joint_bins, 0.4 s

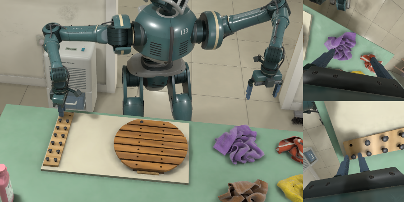R joints 110 116 -115 121 -101 89 -69, 240 -498 830, 0 0 -100, 97 -25 0, 27. L joints -30 129 32 100 122 -80 28, 437 338 1018, 0 0 -100, 0 100 0, 110. Torso joints 324. Base. Camera 1766 -457 2218, -73 18 -66, 18 98 6

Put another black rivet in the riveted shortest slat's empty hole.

128 128 128 128 128 127 126 16 128 128 128 128 128 128 128 255 128 128 128 128
